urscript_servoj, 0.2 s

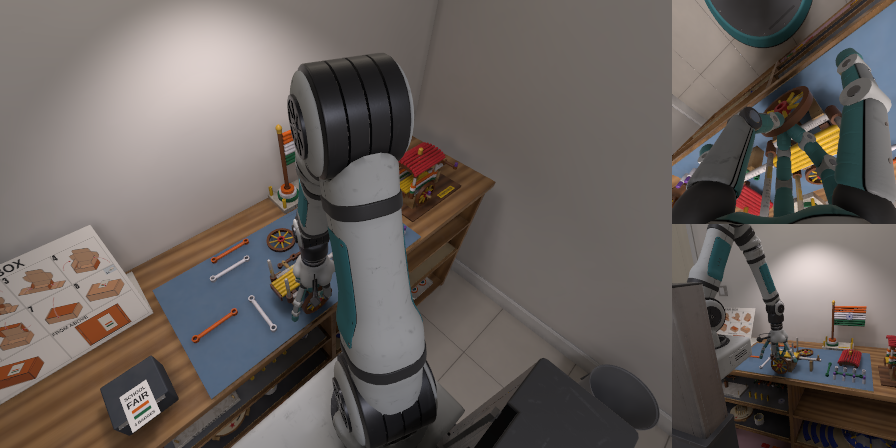R joints 20 20 138 1 21 -21, 386 -120 117, 2 0 -100, 100 -1 2, 9, tips 0 -13 146, 89 -29 145, 7 9 146, -7 10 146, -100 -32 140. Torso joints 742. Base. Camera 2 135 887, 51 -43 -74, -65 -76 0
servoj([0.3578, 0.3423, 2.4158, 0.0145, 0.3669, -0.3658])
rq_move(241)
set_thumb([0.000, -0.013, 0.146])
set_index([0.089, -0.029, 0.145])
set_middle([0.007, 0.009, 0.146])
set_ring([-0.007, 0.010, 0.146])
set_little([-0.100, -0.032, 0.140])
set_torso([0.742])
set_base([0.000, 0.000, 0.0000])

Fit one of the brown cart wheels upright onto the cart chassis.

servoj([0.3426, 0.3622, 2.3775, 0.0136, 0.3852, -0.3501])
rq_move(255)
set_thumb([0.000, -0.002, 0.140])
set_index([0.090, -0.029, 0.145])
set_middle([0.001, 0.000, 0.140])
set_ring([-0.003, 0.001, 0.141])
set_base([0.000, 0.000, 0.0001])
